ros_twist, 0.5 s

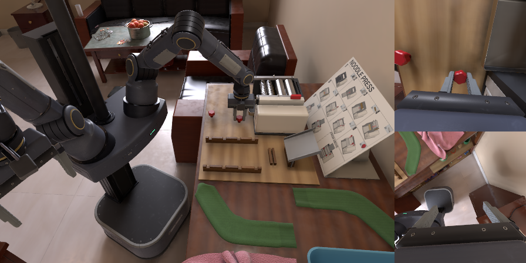R 363 -406 394, 0 0 -100, 0 -100 0, 110. L 448 351 34, 0 0 -100, 91 42 0, 29. Base. Camera 766 -461 786, -41 59 -69, 85 52 -6

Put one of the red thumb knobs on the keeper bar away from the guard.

right_twist: {linear: {x: 0.000, y: 0.000, z: 0.000}, angular: {x: 0.00, y: 0.00, z: 0.00}}
right_gripper: {position: 0.110}
left_twist: {linear: {x: 0.000, y: 0.000, z: 0.055}, angular: {x: 0.00, y: 0.00, z: 0.00}}
left_gripper: {position: 0.017}
cmd_vel: {linear: {x: 0.000, y: 0.000}, angular: {z: 0.000}}
